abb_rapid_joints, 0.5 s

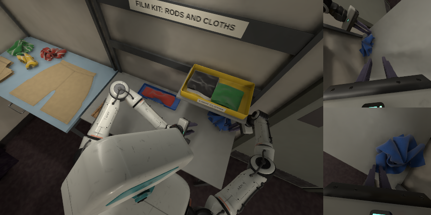R joints 89 33 -113 40 120 -73 -113, 617 -342 16, 3 20 -98, 91 39 11, 13. L joints 105 9 -115 116 -140 56 32, 466 -103 119, 61 -42 -67, -74 0 -67, 39. Torso joints 327. Base. Camera 79 -79 973, 44 22 -87, 44 -90 -1
T_ROB_R: MoveAbsJ [89.4,33.5,-113.3,39.9,120.5,-72.7,-113.3], vmax, fine, tool0;
T_ROB_R: g_MoveTo 12.7;
T_ROB_L: MoveAbsJ [105.5,9.3,-115.0,116.3,-140.4,56.4,32.2], vmax, fine, tool0;
T_ROB_L: g_MoveTo 38.6;
Set_torso [327.0];
Set_base [0.0,0.0,0.0];

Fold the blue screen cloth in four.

T_ROB_R: MoveAbsJ [89.0,33.7,-112.5,40.4,120.5,-70.8,-113.8], vmax, fine, tool0;
T_ROB_R: g_MoveTo 0.0;
T_ROB_L: MoveAbsJ [105.5,9.3,-115.0,116.2,-140.4,56.3,32.1], vmax, fine, tool0;
Set_base [-0.1,0.0,0.0];
